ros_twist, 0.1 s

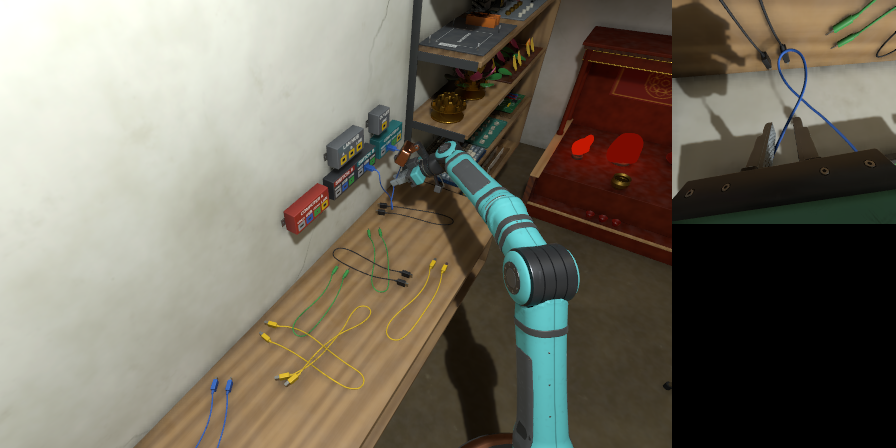R 873 -509 163, 76 25 -60, -33 94 -3, 26. Camera 213 449 1037, 52 -51 -68, -73 -68 -6

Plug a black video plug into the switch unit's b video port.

twist: {linear: {x: -0.026, y: -0.065, z: -0.131}, angular: {x: 0.03, y: -0.06, z: 0.16}}
gripper: {position: 0.026}
